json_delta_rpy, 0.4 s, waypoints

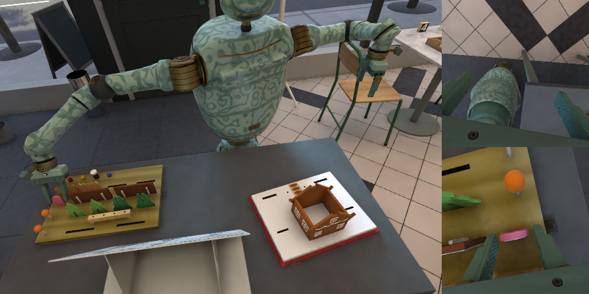R 94 -805 33, 40 -14 -91, -34 -94 -1, 47. L 298 433 200, 0 0 -100, 88 -48 0, 110. Base. Camera 869 -467 763, -67 28 -69, 45 89 -7

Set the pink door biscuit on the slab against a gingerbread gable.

{"right": {"position": {"x": -0.3, "y": 0.8, "z": -0.8}, "rotation": {"roll": -0.1, "pitch": 0.1, "yaw": 0.0}, "grip": 0.29}, "left": {"position": {"x": 0.2, "y": 0.2, "z": -0.2}}, "base": {"forward": -0.1, "left": 0.0, "turn_left": 0.0}}
